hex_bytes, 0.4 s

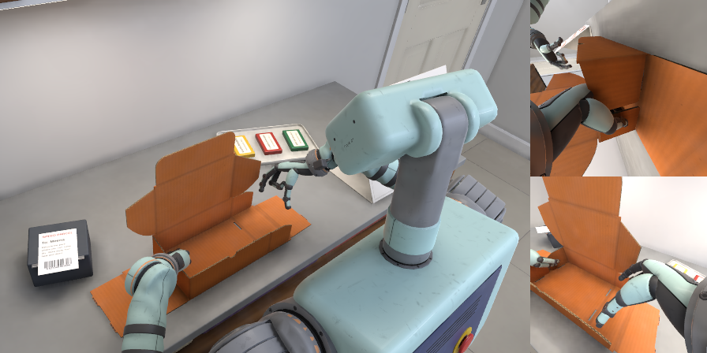R 99 738 825, -37 81 -45, -74 4 68, 49, tips 12 -4 103, 13 78 103, 6 37 62. L -135 837 687, -46 69 55, -76 0 -65, 0, tips 9 -32 103, 17 -41 105, 2 -42 105. Base. Camera 1669, 7 63 77, 99 -10 0

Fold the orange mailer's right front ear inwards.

832A4381B6DE95A8BA8EE8068327C97FE7B07A0800800800800800800800800800FE4800800800800800800800800800800800800
